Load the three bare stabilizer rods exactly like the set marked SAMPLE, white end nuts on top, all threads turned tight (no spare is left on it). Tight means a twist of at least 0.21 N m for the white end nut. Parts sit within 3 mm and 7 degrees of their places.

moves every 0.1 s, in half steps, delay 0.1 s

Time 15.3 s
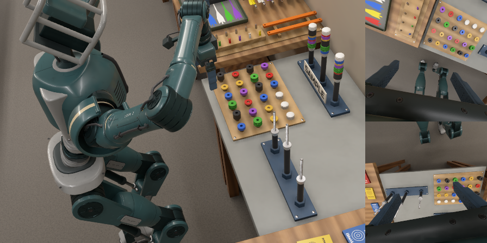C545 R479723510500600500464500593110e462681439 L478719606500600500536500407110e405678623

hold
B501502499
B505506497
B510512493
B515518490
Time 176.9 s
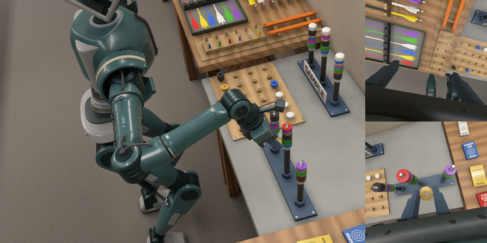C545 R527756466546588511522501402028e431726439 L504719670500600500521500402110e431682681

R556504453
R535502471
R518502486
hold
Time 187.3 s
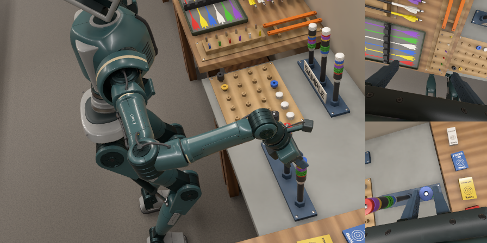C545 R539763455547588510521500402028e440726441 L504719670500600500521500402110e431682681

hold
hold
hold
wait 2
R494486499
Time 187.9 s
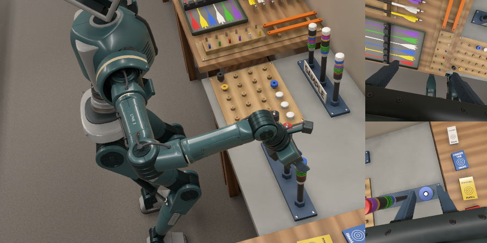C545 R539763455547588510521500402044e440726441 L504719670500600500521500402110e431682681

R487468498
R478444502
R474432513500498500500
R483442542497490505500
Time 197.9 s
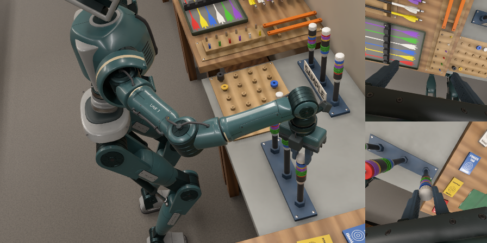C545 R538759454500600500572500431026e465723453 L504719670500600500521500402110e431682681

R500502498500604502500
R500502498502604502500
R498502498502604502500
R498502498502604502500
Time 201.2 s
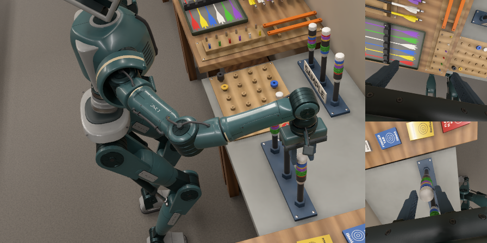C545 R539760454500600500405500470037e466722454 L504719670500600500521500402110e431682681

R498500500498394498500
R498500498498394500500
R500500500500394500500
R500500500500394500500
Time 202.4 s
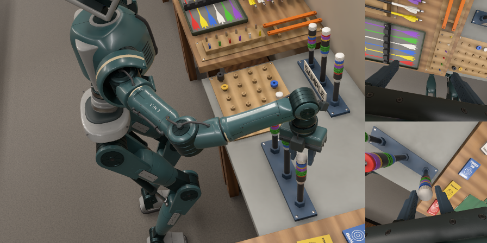C545 R539760454500600500590500457037e466722453 L504719670500600500521500402110e431682681

R500500500500394498500
R500500500498396500500
R500500500498394500500
R500500500500392500500e498492500
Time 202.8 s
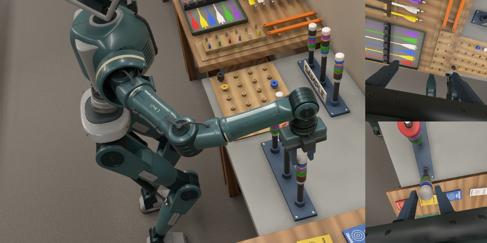C545 R539760454500600500594500534037e466722453 L504719670500600500521500402110e431682681

R500500500500394500500
R500498500500396498500
R500500500500404500478
R500502498500454500500
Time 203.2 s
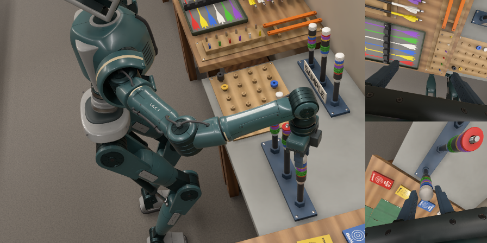C545 R539759454500600500542500591037e465721453 L504719670500600500521500402110e431682681

R500502500500514500500
R500500498500564500500
R500500498500592500500
R500500498500604502500
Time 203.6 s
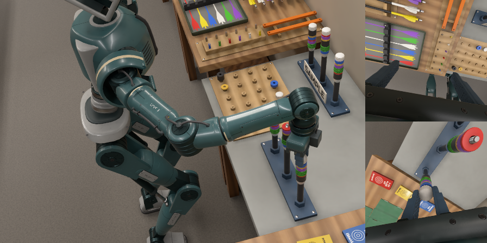C545 R539760454500600500557500582027e465722453 L504719670500600500521500402110e431682681

R500500498500606502500
R500500498500606500500
R500500498500604500500
R500500498500604500500
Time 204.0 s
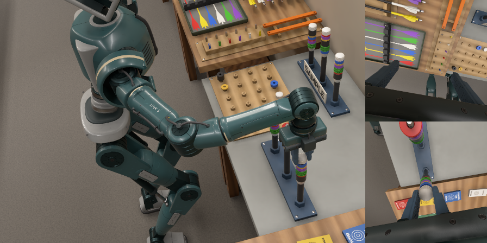C545 R539760454500600500596500527027e465722453 L504719670500600500521500402110e431682681

R500500498500606500500e502494500
R500500498500606502500
R502500498500604500500
R502500498500604500500
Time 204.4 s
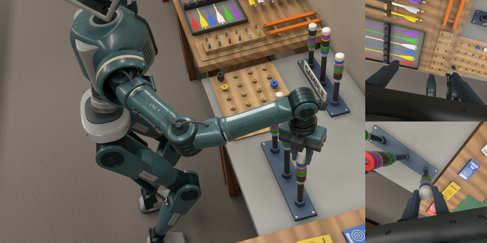C545 R538760454500600500582500442027e465722453 L504719670500600500521500402110e431682681

R502500498500606500500
R502500498502606500500
R502500498502604500500
R502500498502606502500
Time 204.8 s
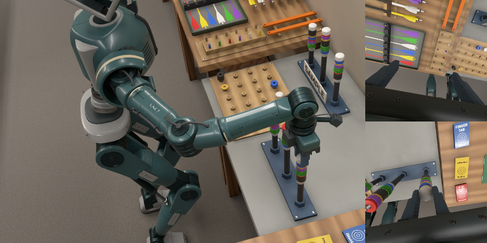C545 R538760454500600500517500401027e465722453 L504719670500600500521500402110e431682681

R502500498502606502500
R502500498502606500500e502494500
R502500498500606500500
R502500498502606500500
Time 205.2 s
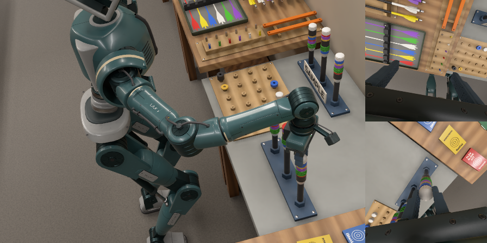C545 R538760454500600500451500413027e465722453 L504719670500600500521500402110e431682681

R502500498502606500500
R501500496500606500500
R501500496500604500500
R501500496500606500500
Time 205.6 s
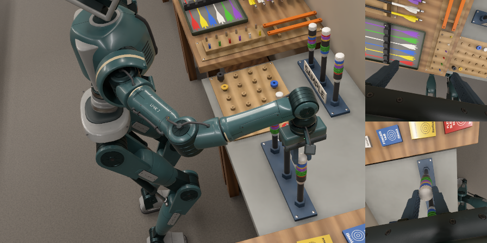C545 R538760454500600500404500474027e466723453 L504719670500600500521500402110e431682681

R501500496500606500500
R501500496500606500500
R499500496502604500500
R499500496502604500500e498494498
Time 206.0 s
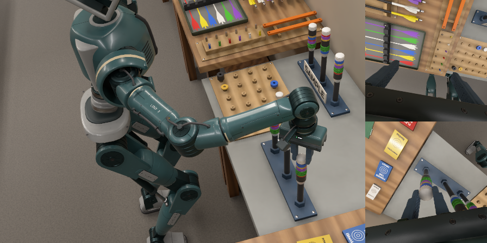C545 R539760454500600500418500558027e466723454 L504719670500600500521500402110e431682681

R499500496500598500500
R499500496500562500500
R499500496500524502500
hold
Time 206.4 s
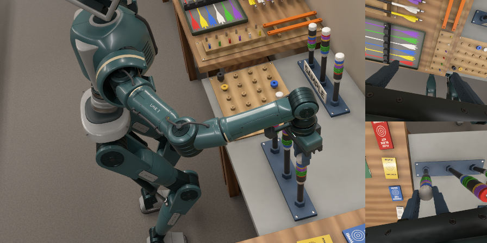C545 R539760454500600500461500592027e465723453 L504719670500600500521500402110e431682681

R499500496500500500500
hold
hold
R500500500500500500500
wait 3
R500500498500490500510
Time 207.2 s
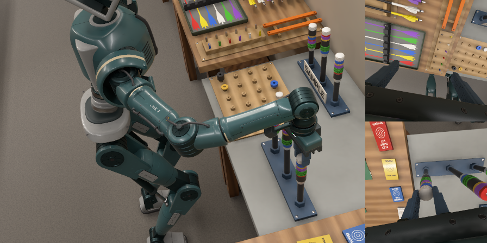C545 R539760454500600500464500593027e465723453 L504719670500600500521500402110e431682681

R499500496500474500500
R500500498500442500500
R500500500500412500500
R500500500500396500500
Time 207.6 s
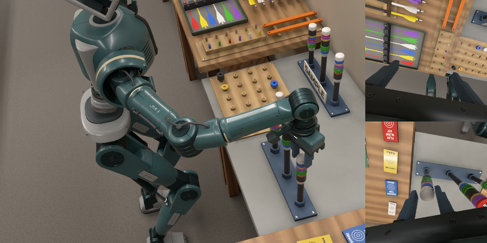C545 R539760454500600500437500577037e465723453 L504719670500600500521500402110e431682681

R500500500498394500500
R500500500498394498500
R500500500500392498500
R500500498500392500500
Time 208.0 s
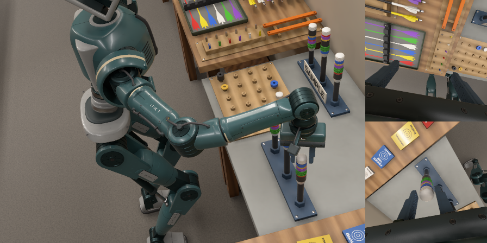C545 R539760454500600500400500510037e466723453 L504719670500600500521500402110e431682681

R500500500500394500500
R500500502500396500500
R500500500498394498500
R500500500498392498500e498494498
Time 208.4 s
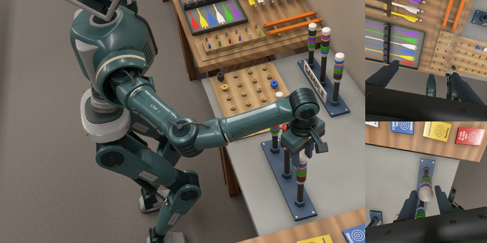C545 R539760454500600500424500435037e466723454 L504719670500600500521500402110e431682681

R500500498500394500500
R500500500500394500500
R500500500500394500500
R500500500500394498500
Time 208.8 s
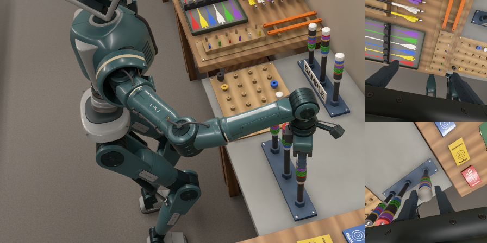C545 R539760454500600500493500400037e466722453 L504719670500600500521500402110e431682681

R500500500500394498500
R500500500500394500500
R500500500500394500500
R500500500500392500500
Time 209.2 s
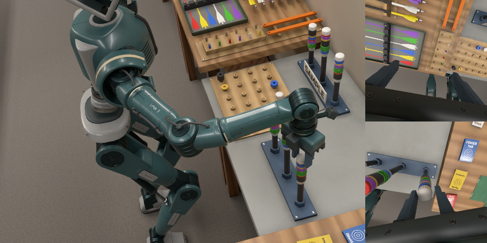C545 R539760454500600500567500425037e465723453 L504719670500600500521500402110e431682681

R500500500500394500500
R500500500498394498500e498494498
R500500500498394498500
R500500500500394500500
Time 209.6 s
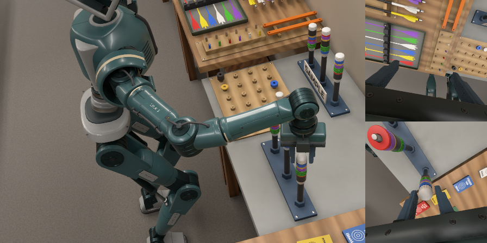C545 R539760454500600500599500485037e465722453 L504719670500600500521500402110e431682681

R500500500500394500500
R500500500500394500500
R500500500500392500500
R500500502500394500500
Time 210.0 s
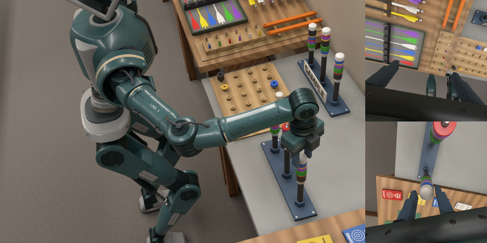C545 R538760454500600500573500568037e465722453 L504719670500600500521500402110e431682681

R500500500500404500478
R500500500500454500500
R500500500500514500500
R499500496500564500500
